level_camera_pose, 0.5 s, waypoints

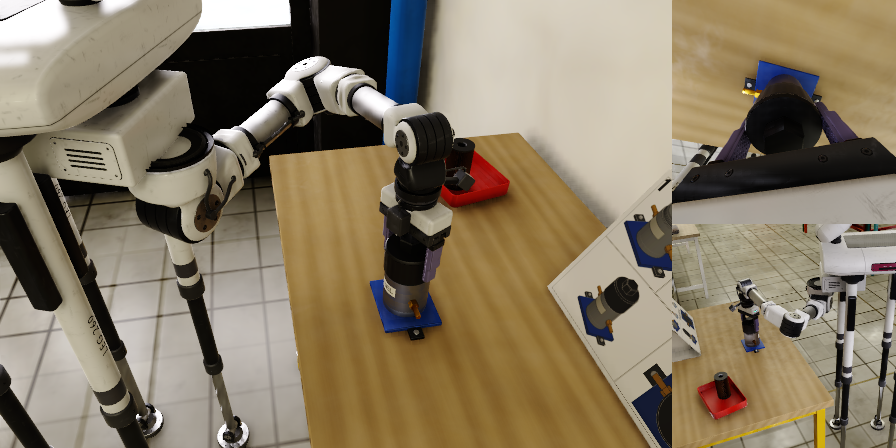R 119 583 633, -1 100 0, 60 0 -80, 83. Base. Camera 1535, 0 63 78, 100 0 0
R530646408499600500560500420083 B500500500

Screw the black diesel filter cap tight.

R530646409500600500468500405098
